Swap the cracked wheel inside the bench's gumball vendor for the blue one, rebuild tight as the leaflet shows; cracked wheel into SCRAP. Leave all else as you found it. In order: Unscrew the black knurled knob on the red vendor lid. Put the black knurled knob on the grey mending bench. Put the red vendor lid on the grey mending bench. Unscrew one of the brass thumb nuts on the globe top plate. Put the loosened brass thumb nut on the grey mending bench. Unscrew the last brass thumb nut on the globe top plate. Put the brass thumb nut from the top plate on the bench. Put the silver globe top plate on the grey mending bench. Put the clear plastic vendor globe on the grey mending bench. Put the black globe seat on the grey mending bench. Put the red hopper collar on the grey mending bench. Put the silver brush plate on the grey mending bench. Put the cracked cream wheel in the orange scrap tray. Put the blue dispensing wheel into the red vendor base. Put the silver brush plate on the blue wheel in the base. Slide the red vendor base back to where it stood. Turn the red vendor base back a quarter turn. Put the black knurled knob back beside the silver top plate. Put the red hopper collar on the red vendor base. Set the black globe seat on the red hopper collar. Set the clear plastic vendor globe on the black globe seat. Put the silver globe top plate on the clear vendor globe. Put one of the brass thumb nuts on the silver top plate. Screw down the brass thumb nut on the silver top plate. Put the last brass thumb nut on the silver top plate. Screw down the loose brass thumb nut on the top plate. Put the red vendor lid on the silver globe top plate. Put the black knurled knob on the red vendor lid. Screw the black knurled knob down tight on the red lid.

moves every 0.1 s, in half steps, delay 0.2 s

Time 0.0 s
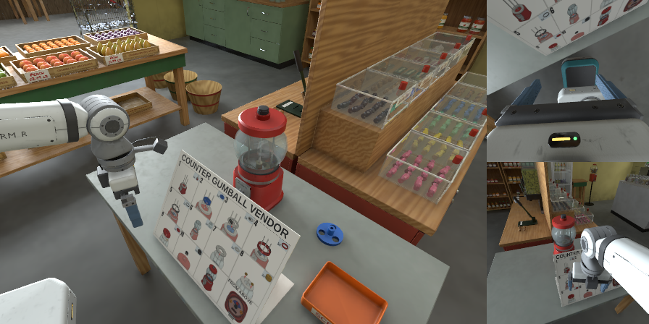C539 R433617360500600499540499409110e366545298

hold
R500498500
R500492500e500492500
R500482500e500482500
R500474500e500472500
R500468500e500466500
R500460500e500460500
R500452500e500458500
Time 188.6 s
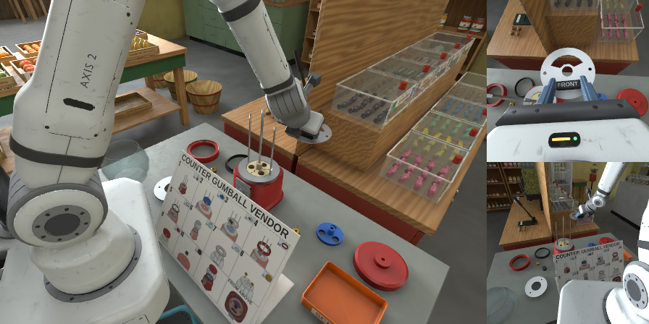C539 R544599412542570558580500441047e471485350

R516604491497492500500
R513604494498492501500
R513604494498492501500
R515604493498492501500
R515602493498492501500
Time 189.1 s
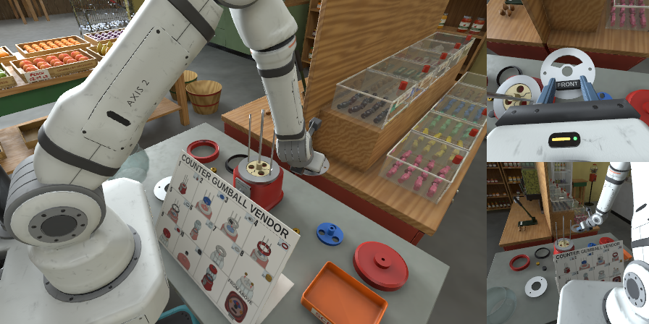C539 R549628411537571560585500447047e492502357

R515602493497492500500
R513602494497490500500
R512598495498492501500
R510590494500494500500
R506570495
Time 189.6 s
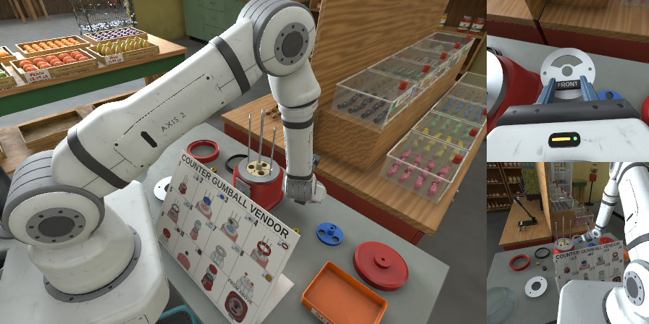C539 R553656409531573561589500455047e509526361

R500548497
R500532500
R497524500
R500512500
R499504498498500501500
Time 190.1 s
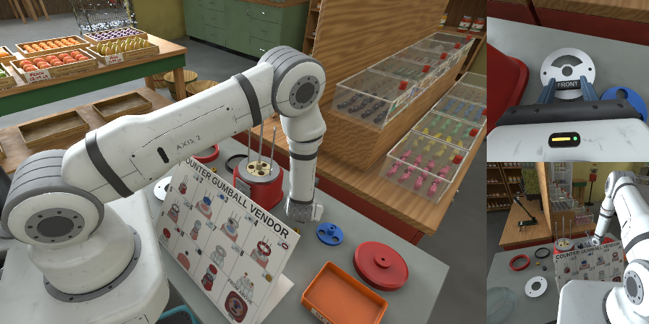C539 R554674408529573562590500457047e515542362

hold
hold
R500504500500500500513
hold
hold
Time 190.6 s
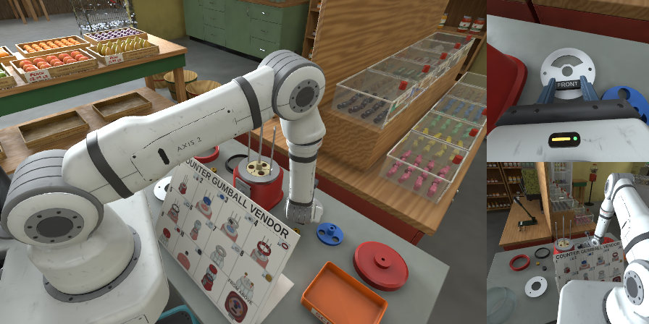C539 R554675408529573562590500457047e516543363

hold
hold
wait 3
R499488498
R497474500500500503476
R494452500
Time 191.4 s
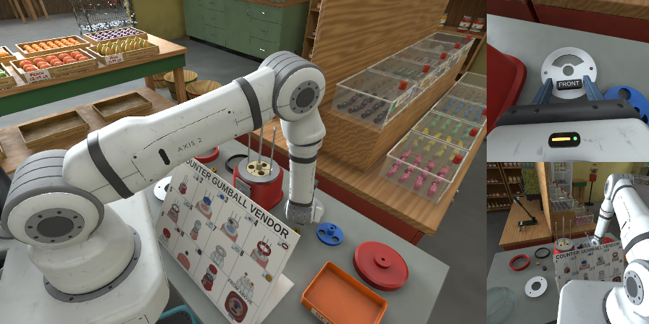C539 R554676408529573562590500457060e516543363

R487438498500504500500
R469428495502508499500
R454424492503512497500
R444420490503514497500
R440420491503514497500
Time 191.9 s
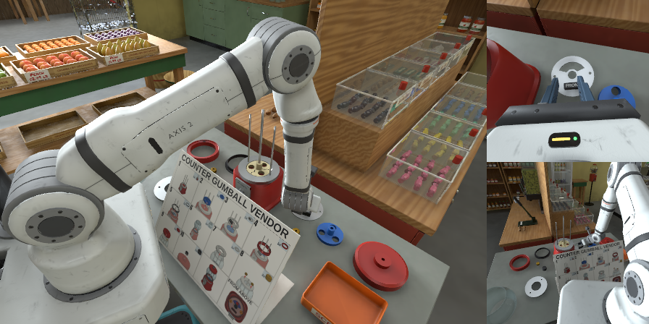C539 R550660407532573561589500454036e511531362

R436422496503514497500
R434428503502514499500
R431438517503516497500
R425448529503516497500
R421464543503516497500
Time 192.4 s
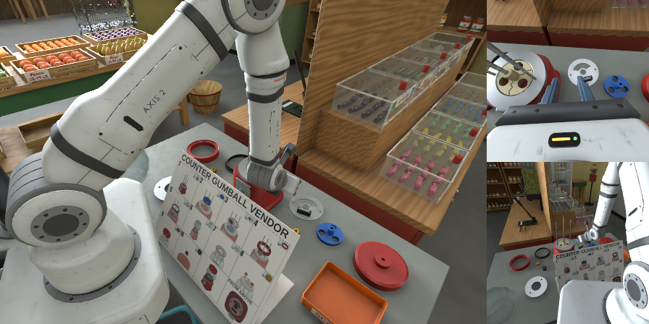C539 R533640407542570558581500442036e496509364

R425476554503516497500
R432488556503514497500
R442496552502512499500
R460500537502508499500
R475500524502504499500
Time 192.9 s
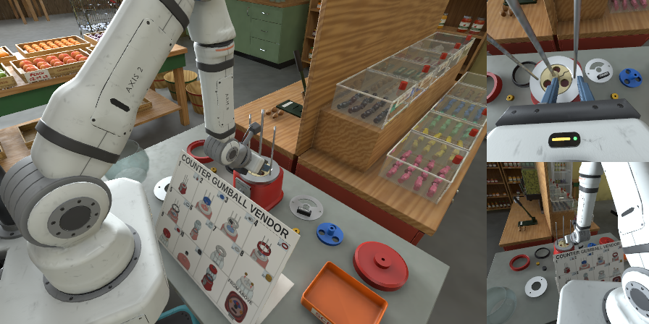C539 R513633420551568553572500431036e476501377

R489500509
hold
R500500500
hold
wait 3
R506508508
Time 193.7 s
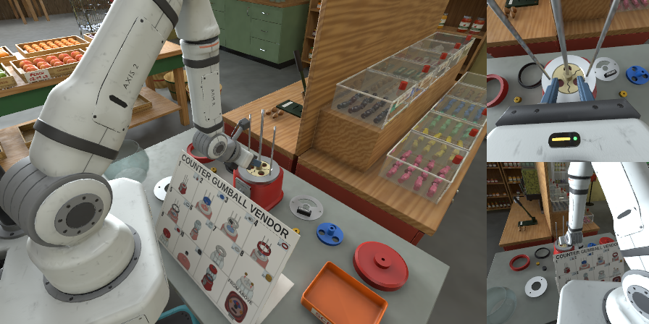C539 R508633424553567552570500429036e469502383

R514518514
R521528522
R526534525
R520532520
R512524511
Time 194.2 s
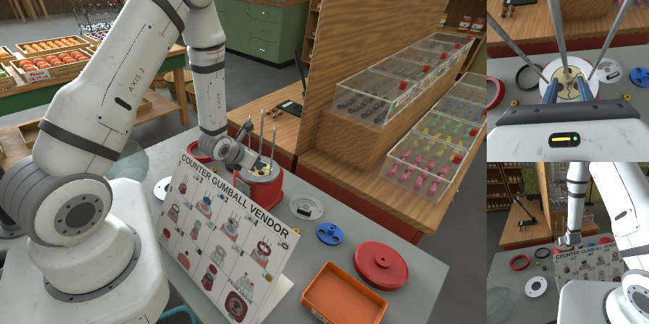C539 R511637428553567552570500429036e472505385

R504512505
hold
hold
R500500500500502500464
hold
R500500500500500500500
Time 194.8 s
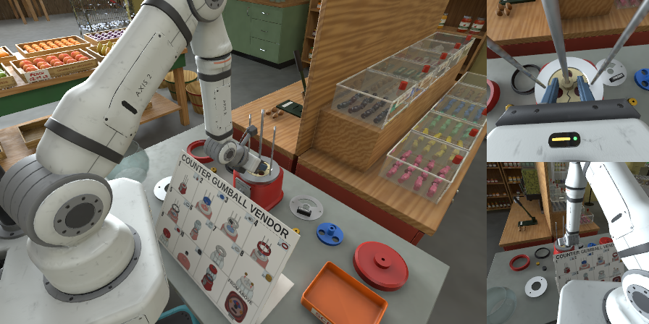C539 R514641430553567552570500429036e475511388

hold
hold
hold
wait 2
R500486500
R500470500
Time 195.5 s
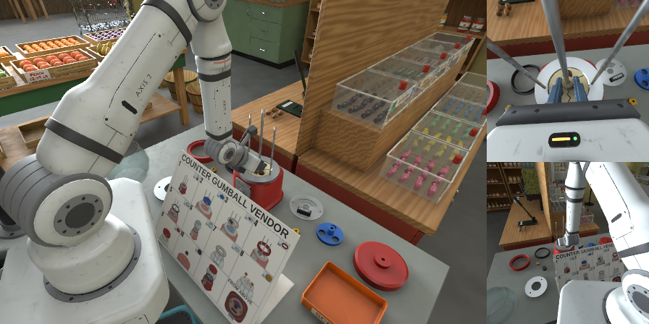C539 R514642430553567552570500428021e475511389

R500444500
R500422500
R500408500
R498404501
R500404503
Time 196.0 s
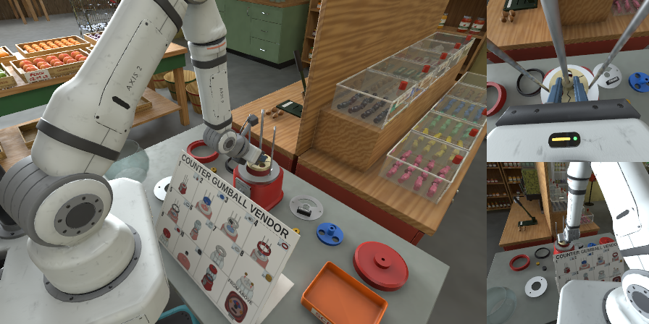C539 R514631430553567552570500428021e470501382

R500404500
R500404500
R501404502
R501406502
R500406500
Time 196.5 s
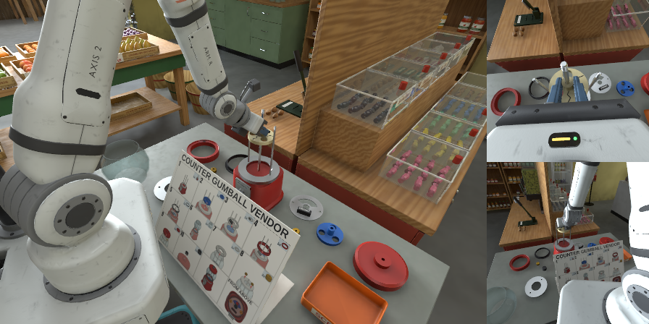C539 R514605430553567552570500428021e456484364

R502412499
R506422495
R517448480
R530472464500502500500
R536488453
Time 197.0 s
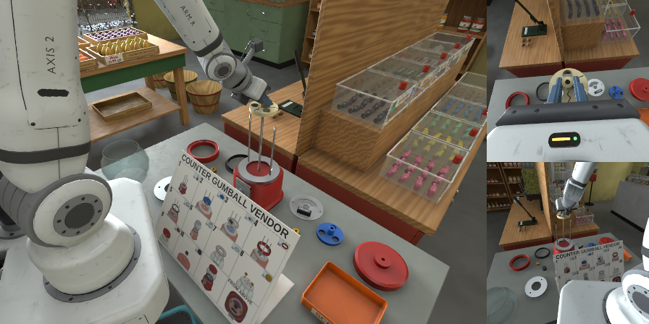C539 R514581429553567552570500428021e444475347

R539496451
R540500448
R541502447
R540500445501502502500
R541500444
